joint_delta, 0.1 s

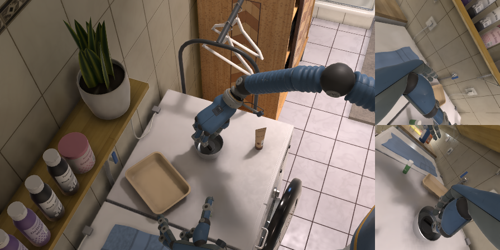R joints 116 -11 -14 70 -94 43 58, 882 -128 91, 23 -1 -97, 48 87 10, 22, tips 26 51 198, 41 99 199, 11 99 199, -18 64 107. L joints 146 55 14 120 -11 20 49, 755 311 311, 53 -82 -21, -72 -56 41, 154, tips 26 18 196, 41 -167 199, 11 -168 200, -18 -65 107. Torso joints 335. Camera 383 833 1728, 31 -49 -82, -89 -45 -7

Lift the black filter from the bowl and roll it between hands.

R478502499478497502498501t500500500i500499500m500500500r500500499 Lt500500500i500500500m500500500r500500499
